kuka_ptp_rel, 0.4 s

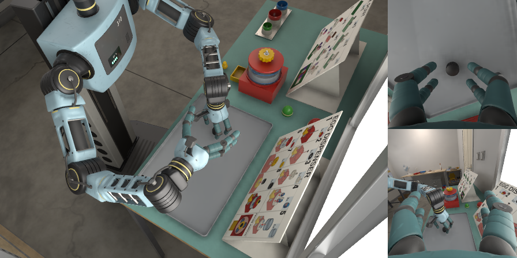R joints 39 45 -4 84 -54 83 -141, 532 -244 330, 21 98 -7, 97 -21 -13, 112, tips 19 -66 131, 19 66 131, -19 66 131, -19 -66 131. L joints 68 -1 -74 69 63 -96 23, 477 -61 42, -1 0 -100, -74 67 1, 55, tips 19 35 131, 19 -36 131, -19 -37 131, -19 36 131. Torso joints 652. Base. Camera 704 -698 1061, -25 49 -83, 94 34 -7

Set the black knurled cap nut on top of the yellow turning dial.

R: PTP_REL {A1 -0.03, A2 0.01, A3 0.02, A4 0.05, A5 0.01, A6 -0.02, A7 0.01}
L: PTP_REL {A1 -0.67, A2 -0.12, A3 -0.35, A4 -0.57, A5 -0.52, A6 0.80, A7 -0.30}
L: GRIP(23.5)
L: SET_thumb({thumb_x 0.0, thumb_y -10.6, thumb_z 0.1})
L: SET_index({index_x 0.0, index_y 10.5, index_z 0.1})
L: SET_middle({middle_x 0.0, middle_y 10.5, middle_z 0.1})
L: SET_ring({ring_x 0.0, ring_y -10.5, ring_z 0.1})
